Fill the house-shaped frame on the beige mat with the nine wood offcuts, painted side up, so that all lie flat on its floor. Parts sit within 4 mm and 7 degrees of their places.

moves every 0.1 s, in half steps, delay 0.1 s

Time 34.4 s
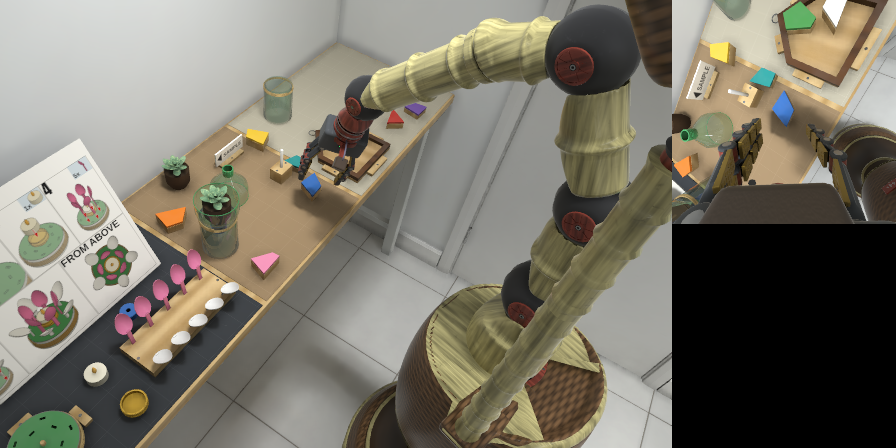C549 R514713460477595522594528479071e594582393

R456496413469554519500
R458498417466550517500
R460498421464546513500
R460498423462544509500
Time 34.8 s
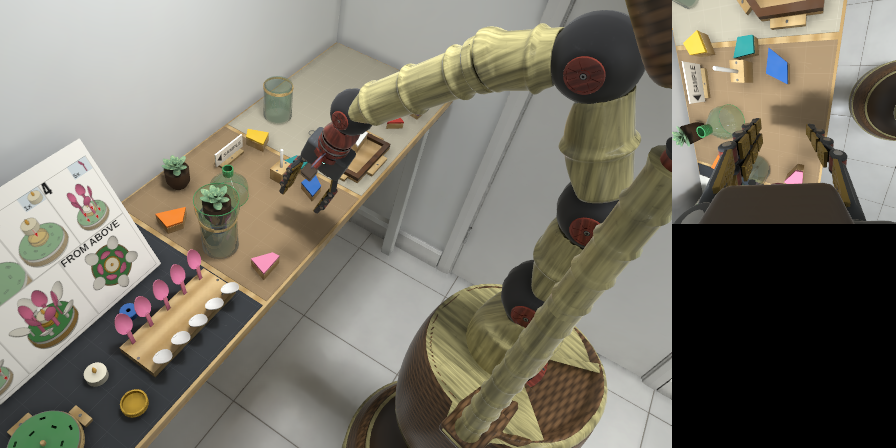C549 R506714445474596511580528446071e593582390

R460498423460542507500
R460502419460540505500
R458504415462540503500
R454506411466538501500
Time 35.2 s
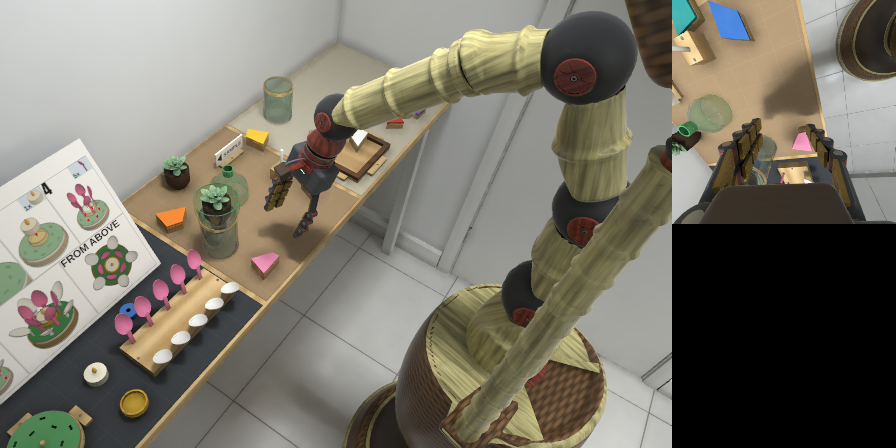C549 R498715429472596495559513421071e589583390

R454510413472534499500
R464520431480526499500
R477526453486518500500
R491518478
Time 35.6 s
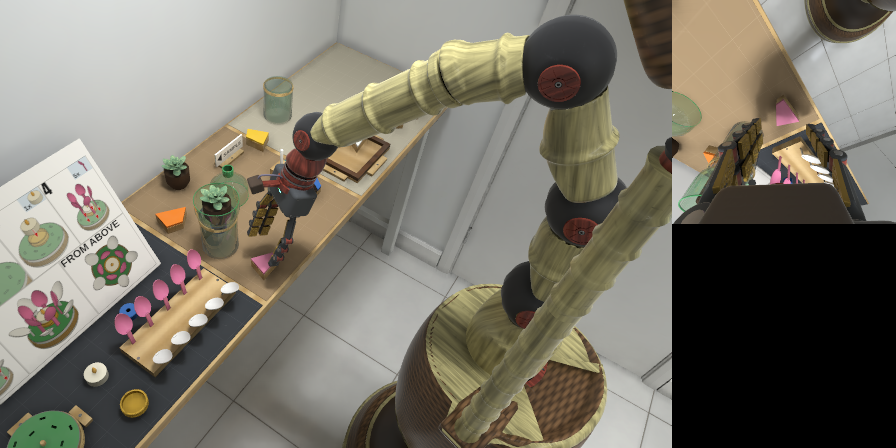C549 R490719415472595487543501410071e583584390

R498506492
hold
hold
hold
